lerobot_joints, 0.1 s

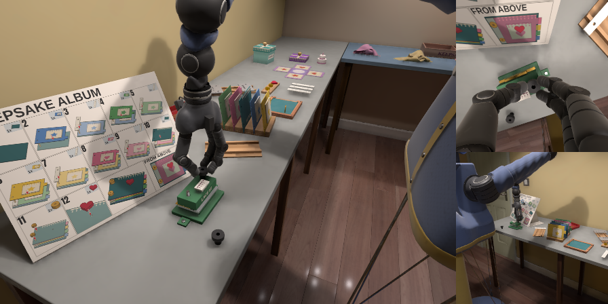R joints 114 12 -121 117 -57 10 -52, 609 49 94, 0 0 -100, -43 -90 0, 16, tips 0 -19 176, 15 18 178, -15 19 178. Torso joints 662. Base. Camera 303 552 509, 36 -77 -54, -90 -43 1
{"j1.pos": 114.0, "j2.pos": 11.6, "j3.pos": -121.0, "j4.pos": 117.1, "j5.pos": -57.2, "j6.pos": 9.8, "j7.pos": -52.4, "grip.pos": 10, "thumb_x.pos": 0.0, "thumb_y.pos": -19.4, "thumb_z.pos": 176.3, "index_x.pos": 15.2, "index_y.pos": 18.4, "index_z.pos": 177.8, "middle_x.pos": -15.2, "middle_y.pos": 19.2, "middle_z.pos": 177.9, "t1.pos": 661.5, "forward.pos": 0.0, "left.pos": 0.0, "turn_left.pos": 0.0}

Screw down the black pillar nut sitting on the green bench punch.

{"j1.pos": 112.4, "j2.pos": 12.4, "j3.pos": -119.1, "j4.pos": 116.8, "j5.pos": -59.6, "j6.pos": 9.4, "j7.pos": -28.0, "grip.pos": 1, "thumb_x.pos": 0.0, "thumb_y.pos": -13.8, "thumb_z.pos": 174.2, "index_x.pos": 15.2, "index_y.pos": 14.6, "index_z.pos": 176.6, "middle_x.pos": -15.2, "middle_y.pos": 14.4, "middle_z.pos": 175.9, "t1.pos": 661.4, "forward.pos": -0.1, "left.pos": 0.0, "turn_left.pos": 0.0}
